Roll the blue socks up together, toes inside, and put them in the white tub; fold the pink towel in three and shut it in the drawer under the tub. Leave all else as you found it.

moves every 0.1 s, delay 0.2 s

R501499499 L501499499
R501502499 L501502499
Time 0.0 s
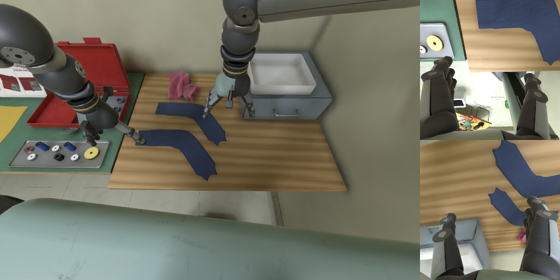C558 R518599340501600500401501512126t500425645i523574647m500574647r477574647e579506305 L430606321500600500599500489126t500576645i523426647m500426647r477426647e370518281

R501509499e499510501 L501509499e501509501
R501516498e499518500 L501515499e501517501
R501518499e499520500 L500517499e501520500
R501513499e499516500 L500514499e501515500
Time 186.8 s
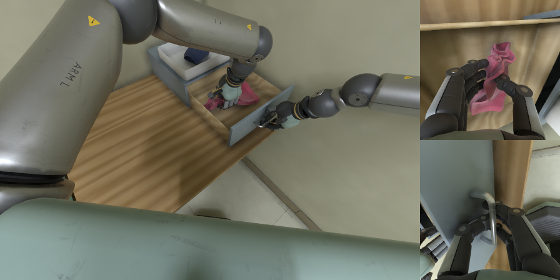C558 R559629354466584542552554435000t500503641i523496643m500512649r477495644e633536276 L515620378482594530452465581007t500511644i523489647m500486647r477489647e468522323

L489473513502500501500
L493484507
hold
hold
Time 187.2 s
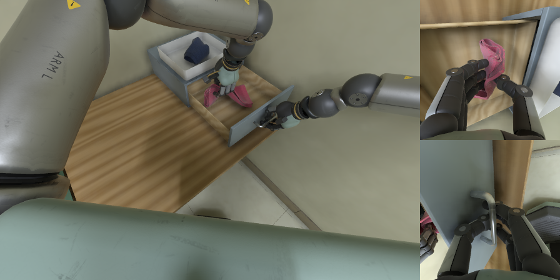C558 R559629354466584542552554435000t500503641i523496643m500512649r477495644e633536276 L511610383481593532453463580007t500511644i523489647m500486647r477489647e466518322

hold
hold
hold
L498499498
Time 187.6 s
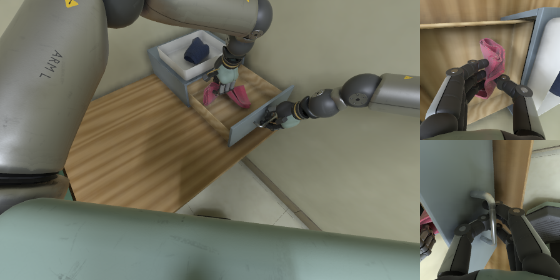C558 R559629354466584542552554435000t500503641i523496643m500512649r477495644e633536276 L511610383481593532453463580007t500511644i523489647m500486647r477489647e466517322

Rr500495497
hold
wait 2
Rr500495498 L497509498
L496518497
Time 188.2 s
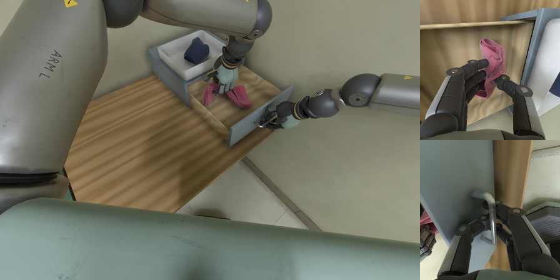C558 R559629354466584542552554435000t500503641i523496643m500512649r477495643e633536276 L511610383481593532453463580007t500511644i523489647m500486647r477489647e466517322

L501519490498500499500
Rr500494497 L507514483497500498500
L509514479496498497500
L509515479495497497500
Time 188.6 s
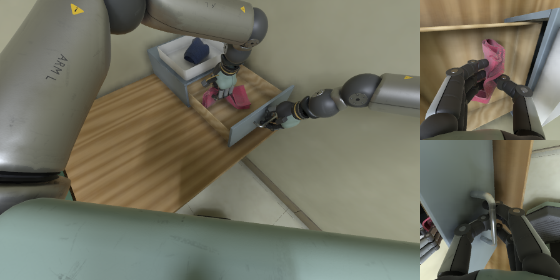C558 R559629354466584542552554434000t500503641i523496643m500513649r477496644e633536276 L511617380482594530452465581007t500511644i523489647m500486647r477489647e465521323

L508517480494496496500
Rt500523482i500497499r500493497 L507518482494496496500
L506519484494496495500
L505520486494497495500
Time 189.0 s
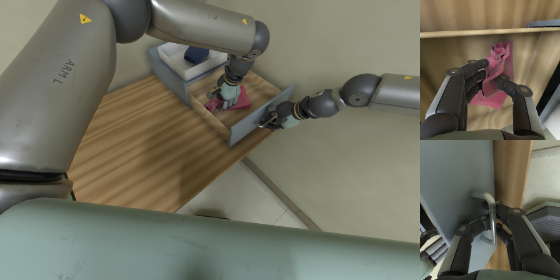C558 R559629354466584542552554435000t500503641i523496643m500513649r477496644e633536276 L515623373485596523448472581007t500511644i523489647m500486647r477489647e465524325

L504517488494498496500
L504512491495499496500
L502506494
Le504499499
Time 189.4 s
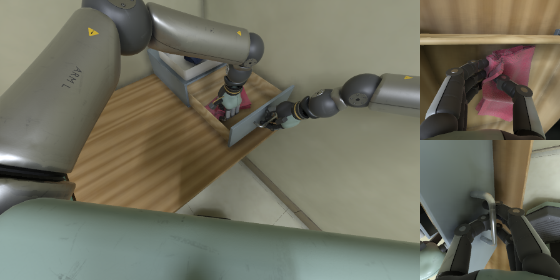C558 R560629354466584542552554434000t500503641i523496644m500513649r477496644e633536276 L518633367491599513442484580006t500511644i523489647m500487647r477489647e463532327

hold
hold
Rt500524481
Lt500503500i500499499m500501499r500499499
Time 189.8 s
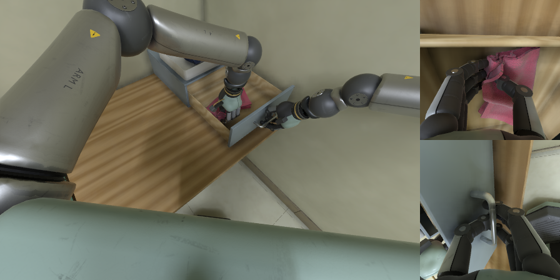C558 R559629354466584542552554435000t500503641i523496644m500513649r477496644e633536276 L518634366492599511442486580006t500511644i523489647m500487647r477489647e464531327

Lt500508500i500495499m500497499r500495499
Lt500512501i500490500m500493499r500490500
Lt500516500i500488500m500489499r500489500
Lt500518500i500489500m500488500r500489500
Lt500517499m500492500r500492500
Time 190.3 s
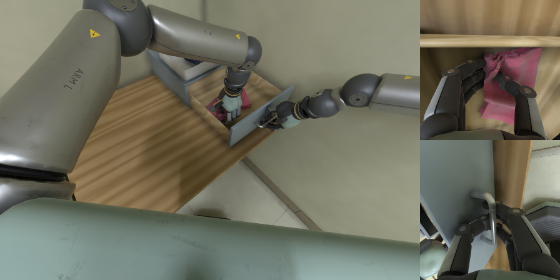C558 R559629354466584542552554435000t500503641i523496644m500513649r477496644e633536276 L519634366492599511442486580018t500519645i523482646m500483646r477483646e464531327

Li500496500
Lt500501500
Lt500493500i500503500m500503500r500503500
Lt500480496i500509498m500509498r500509498
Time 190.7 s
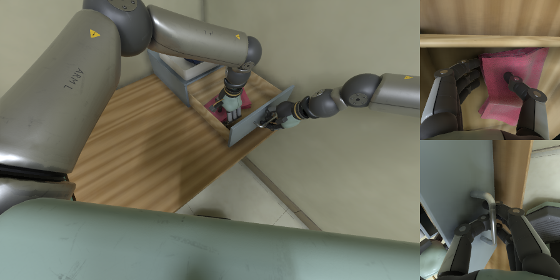C558 R559629354466584542552554435000t500503641i523496644m500513649r477496644e633536276 L518634366492599511442486580045t500536644i523474646m500473646r477473646e464531327

Lt500500501i500499500m500499500r500499500
Lt500501501
Lt500496500i500502500m500502500r500503500
L500497497t500484495i500510498m500510498r500510498
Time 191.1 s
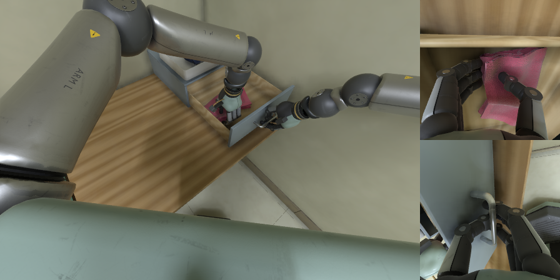C558 R559629354466584542552554435000t500503641i523496644m500513649r477496644e633536276 L518634366492599511442486580032t500526644i523477646m500477646r477477646e464531327

L501496496t500485496i500510498m500509498
L501495496t500493498i500505499m500505499r500505499
L501493496t500500501i500502501m500502501r500502501
L500487497t500503502i500500501m500500501r500500501
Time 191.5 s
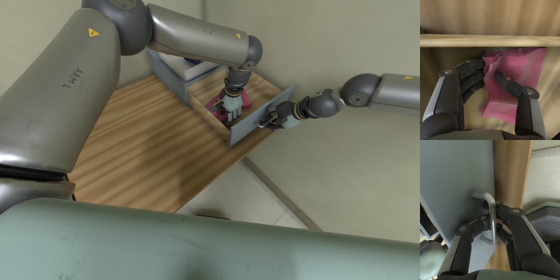C558 R559629354466584542552554435000t500504641i523496644m500513649r477496644e633536276 L519633365492599511442486580015t500515641i523484644m500483644r477484645e464530327

L499480499t500508504i500494502m500494502r500493502
L497473500t500511503i500490501m500491501r500490501
L493468501499499500500t500510502i500490501m500491501r500490501
L488464501498493498500e489479496
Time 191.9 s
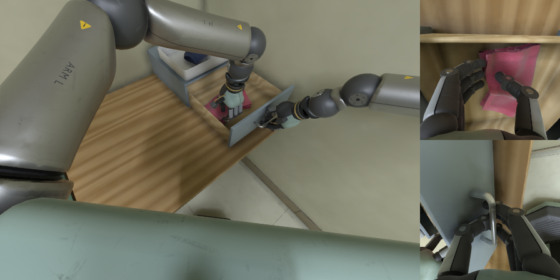C558 R559629354466584542552554435000t500504641i523496644m500513649r477496644e633536276 L519626365492599512442486580021t500520644i523481646m500481646r477481646e463527326

L484461499496487496500m500497500e482475495
L477459497494482494500e474477496
L472460495494479494500e468477494
L466468491496478496500e463480493
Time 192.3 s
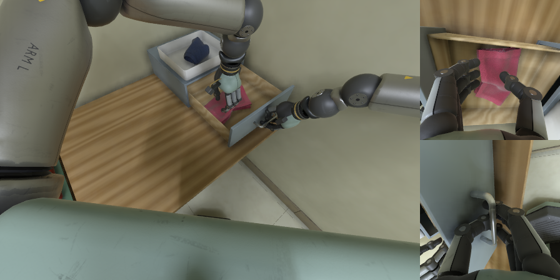C558 R559629354466584542552554435000t500504641i523496644m500513649r477496644e633536276 L512608365496600505428494569036t500528645i523473647m500473647r477473647e453515324

L461476486498477498500e460480491
L457483482499476499500e456486491
L454487480499476500500e453491490
L453489479500476500500e456489485
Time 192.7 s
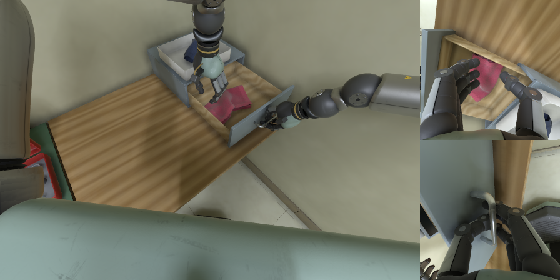C558 R560629354466584542552554435000t500504641i523496644m500513649r477496644e633537276 L499598361500600501411500545037t500528645i523473647m500473647r477473647e440507321

L457490480500477500500e461490483
L474494486499486500500e477496490
L491498495
Rt500521485i500494497r500491495 L500499499
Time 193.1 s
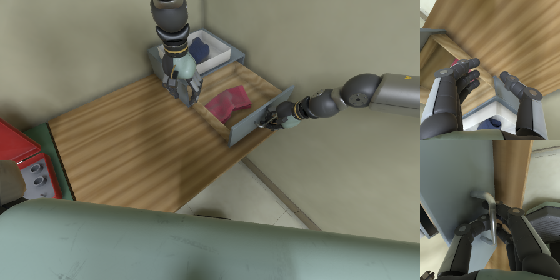C558 R560629354466584542552554435000t500504640i523496644m500513649r477496644e634536276 L480593353501600500401501511037t500528645i523473647m500473647r477473647e418502314

Rt500523481i500497498r500493496 L501499499500500501500
hold
Rt500518487i500498499m500480492r500495498
Rt500507496i500499500m500493498r500498499
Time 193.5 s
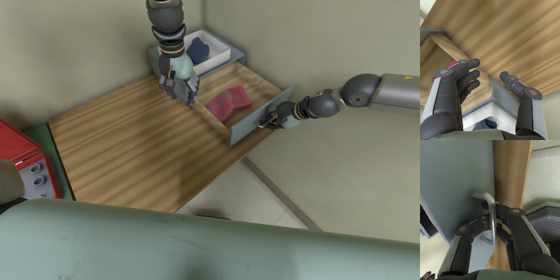C558 R560629354466584542552554435000t500504641i523495643m500513649r477495644e633536276 L479594353500600500401500511037t500528645i523473647m500473647r477473647e417502314

Rt500499500i500500501m500500501r500499500
Ri500501500m500500499r500500499
Rt500500499m500500499r500500499
Rt500500499i500501499m500500499r500501499
Rt500499499i500502499m500502499r500502499
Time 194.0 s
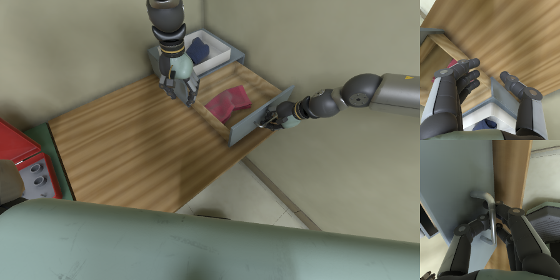C558 R560629354466584542552554434000t500501642i523497644m500514649r477497645e633536276 L479593354500600500401500511037t500528645i523473647m500473647r477473647e418502314

Rt500492501i500510501m500504499r500510501
Rt500484502i500517502m500505499r500517502
Rt500480503i500520502m500507499r500521502
Rt500477502i500516501m500508499r500516501
Rt500476501i500511501m500508499r500511501
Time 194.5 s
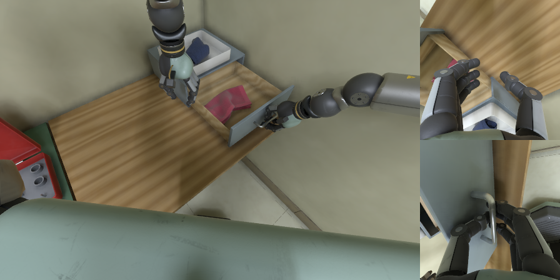C558 R560629354466584542552554434006t500495642i523506645m500518648r477506645e633536276 L479594354500600500401500511037t500528645i523473647m500473647r477473647e418502314

Rt500478500m500505499
Rt500482500m500502500
Rm500499500
Ri500501500m500498500
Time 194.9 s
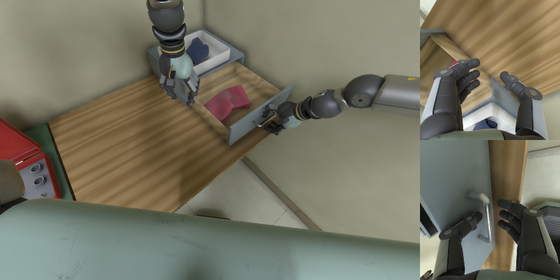C558 R560629354466584543552555434033t500476643i523522646m500526647r477522646e633537275 L479593354500600500401500511037t500528645i523473647m500473647r477473647e417502314

Rt500488502
hold
Rt500490503m500499500
hold
Rt500491503
Rt500491503
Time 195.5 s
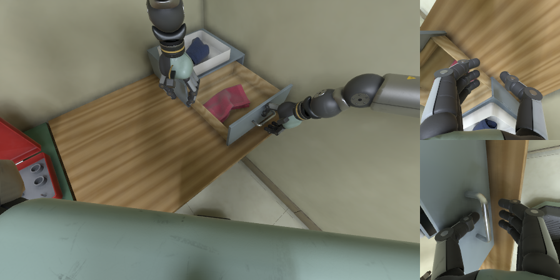C558 R561629354466584542552554434036t500471644i523524646m500524647r477523647e633536276 L479593354500600500401500511037t500528645i523473647m500473647r477473647e417502314

R496497502t500492503 B500500499
R494498502 B501500498
R491498502501499500500t500493503 B502499496
R488498502500498500500 B502498493
R485498502500497500500t500493502 B503498491
R483499501 B505497489
